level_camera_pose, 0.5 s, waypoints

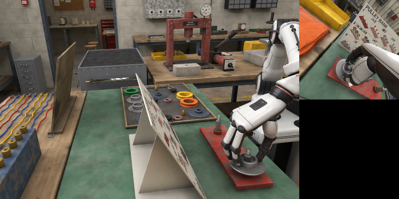R 285 431 585, 0 100 1, -99 0 -11, 47, tips 21 32 176, 33 99 178, 10 100 178, -15 61 79, -31 60 72. Base. Camera 501, -1 37 93, 100 3 0
R571608396500600501401500489047t500500500i500500500m500500500r500500500l500500500 B500500500

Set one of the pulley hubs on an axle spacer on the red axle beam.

R571610396500600501401500489048t500499500i500501500m500501500l501500500
